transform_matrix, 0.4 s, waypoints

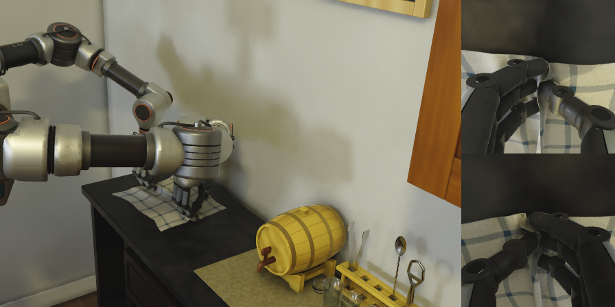R 584 -85 925, 0 0 -100, -100 -7 0, 0, tips 0 -9 145, 23 1 145, 0 9 147, -23 0 146. L 567 120 925, 0 0 -100, 100 7 0, 0, tips 0 10 145, 23 -1 145, 0 -8 147, -23 0 146. Base. Camera -108 -1244 1685, 53 75 -40, 83 -56 4
right matrix: 0.071 -0.997 -0.001 0.584 -0.997 -0.071 0.000 -0.085 0.000 0.001 -1.000 0.925; gripper: 0.000; thumb: 0.000 -0.009 0.145; index: 0.023 0.001 0.145; middle: 0.000 0.009 0.147; ring: -0.023 0.000 0.146
left matrix: -0.066 0.998 -0.001 0.567 0.998 0.066 0.001 0.120 0.001 -0.001 -1.000 0.925; gripper: 0.000; thumb: 0.000 0.010 0.145; index: 0.023 -0.001 0.145; middle: 0.000 -0.008 0.147; ring: -0.023 0.000 0.146
base: 0.000 0.000 0.000

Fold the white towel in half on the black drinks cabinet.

right matrix: 0.069 -0.998 -0.001 0.584 -0.998 -0.069 -0.001 -0.086 0.001 0.001 -1.000 0.937; thumb: 0.000 0.000 0.141; index: 0.023 0.001 0.144; middle: 0.000 0.001 0.145; ring: -0.023 -0.003 0.144
left matrix: -0.067 0.998 -0.002 0.566 0.998 0.067 0.001 0.120 0.002 -0.001 -1.000 0.937; thumb: 0.000 0.001 0.141; middle: 0.000 0.000 0.145; ring: -0.023 0.003 0.144
